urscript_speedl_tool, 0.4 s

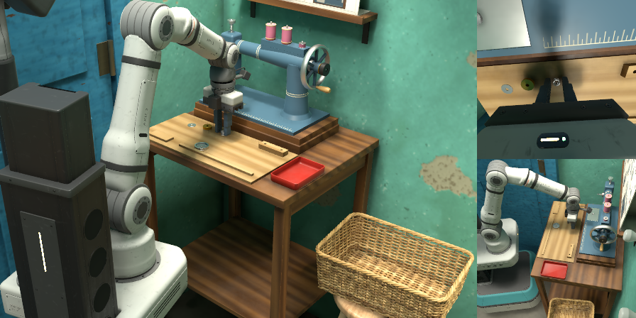R -37 768 1654, 0 100 0, 77 0 -64, 22. Base. Camera 793, 0 46 89, 100 -1 0

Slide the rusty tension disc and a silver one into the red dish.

speedl(in_tool([0.028, -0.032, -0.063, 0.00, 0.43, 0.00]), a=5)
rq_move(203)
set_base([0.000, 0.000, 0.000])
